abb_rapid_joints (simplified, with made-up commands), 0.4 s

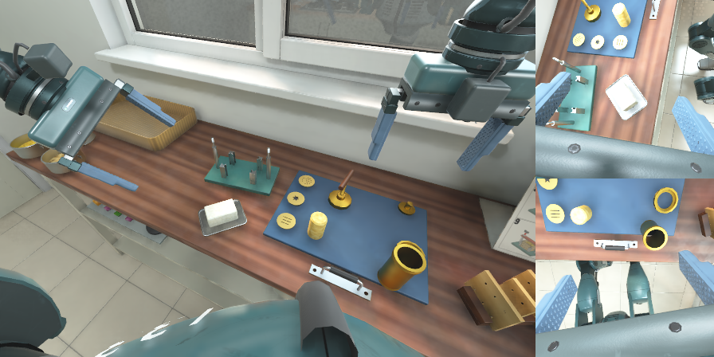R joints 119 41 -93 109 -64 98 -111, 390 -147 317, 0 0 -100, 0 -100 0, 110. L joints 23 99 -10 125 -48 63 -83, 356 255 291, 22 -64 -74, -87 20 -44, 110. Torso joints 383. Base. Camera 109 15 514, 70 13 -70, 18 -98 0
T_ROB_R: MoveAbsJ [119.0,41.0,-93.5,108.9,-64.1,97.5,-111.0], v10, fine, tool0;
T_ROB_R: g_MoveTo 110.0;
T_ROB_L: MoveAbsJ [22.8,99.1,-9.6,125.1,-47.7,63.0,-83.5], v10, fine, tool0;
T_ROB_L: g_MoveTo 110.0;
Set_torso [383.0];
Set_base [0.0,0.0,0.0];

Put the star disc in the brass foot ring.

T_ROB_R: MoveAbsJ [118.9,41.1,-93.5,109.1,-64.3,97.4,-110.9], v10, fine, tool0;
T_ROB_L: MoveAbsJ [34.7,87.2,-26.9,123.7,-48.1,56.9,-71.9], v200, fine, tool0;
Set_torso [384.1];
Set_base [-0.1,-0.1,0.0];
